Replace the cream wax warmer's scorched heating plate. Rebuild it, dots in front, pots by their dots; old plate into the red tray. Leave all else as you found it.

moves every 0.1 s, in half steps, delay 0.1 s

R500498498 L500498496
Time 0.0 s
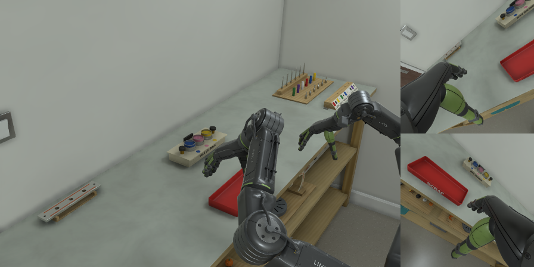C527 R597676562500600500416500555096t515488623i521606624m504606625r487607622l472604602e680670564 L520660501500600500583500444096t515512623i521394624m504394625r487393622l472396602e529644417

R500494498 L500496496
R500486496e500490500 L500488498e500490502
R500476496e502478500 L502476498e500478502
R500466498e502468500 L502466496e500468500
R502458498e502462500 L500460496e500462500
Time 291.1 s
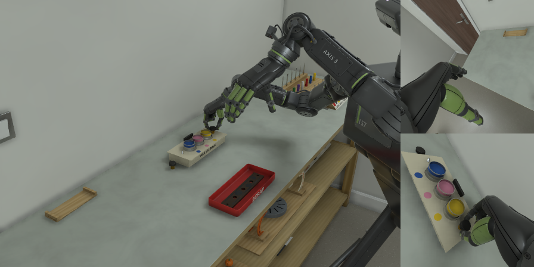C527 R512703659500600500400500507011t513528624i516565625m507545564r490542557l478541552e610673653 L530606490500600500595500533096t515512623i521394624m504394625r487393622l472396602e602590447

R502496498500560500500t504513497i501490497r500501499
R502496500500560502500t504515496i501488496
R500496500502558500500t504516496i502486496
R502496500500558500500t504518495i502485496
R502496500500560500500
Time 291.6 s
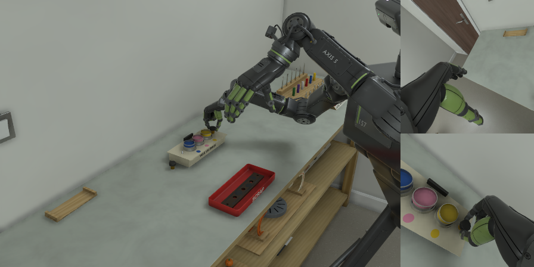C527 R512703659500600500419500558011t513529624i515564625m507545563r490543556l478541551e605678646 L530606490500600500595500533096t515512623i521394624m504394625r487393622l472396602e602590447

R502496500500560500500
R502496500500558500500t504512497i501490497m500501499
R502496500500558500500t505514496i502489496
R504496498500498500500t506516496i502487496
R504496498
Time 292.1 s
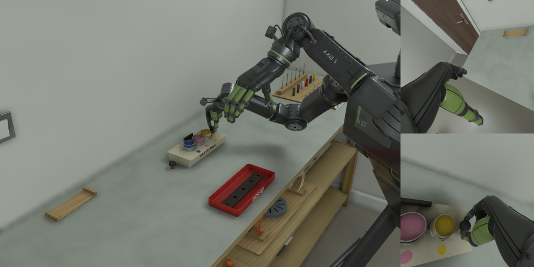C527 R512703659500600500462500592011t512529624i516564625m507545562r490543556l478541551e594680638 L530606490500600500595500533096t515512623i521394624m504394625r487393622l472396602e602590447

R504496500
hold
hold
Rt503514496i501488496
Rt501506499i500494499
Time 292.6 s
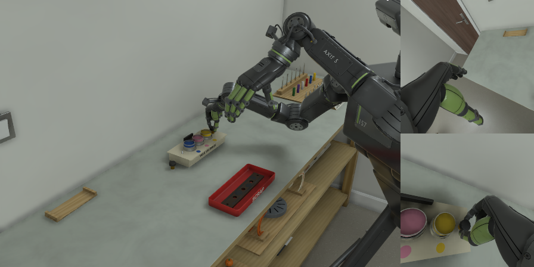C527 R512703659500600500451500587011t515529624i516565625m507545562r490543556l478541551e597680639 L530606490500600500595500533096t515512623i521394624m504394625r487393622l472396602e602590447

Rt500499500i500501500
Rt501497500i501503500
Rt501496500i501504500
hold
Rt500497500i500501500m500500501r500500501l500500501
Ri499500500m500499505r500498503l500500503
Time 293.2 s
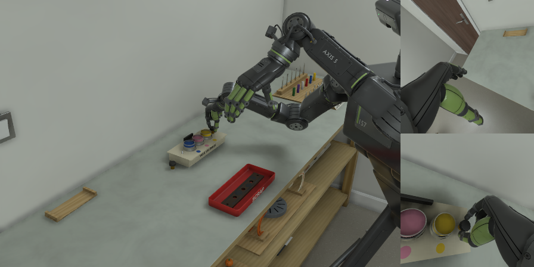C527 R512703659500600500451500587017t515525625i516569625m507545562r490543556l478541551e597680639 L530606491500600500595500533096t515512623i521394624m504394625r487393622l472396602e602590447

Rt500499500i499500500m500499506r500499503l500499503
Ri499501500m500500506r500498506l501498506
Rm499500506l501499503
Rm499499505r500500504l500500503
Rm500499504r500500502l500500502
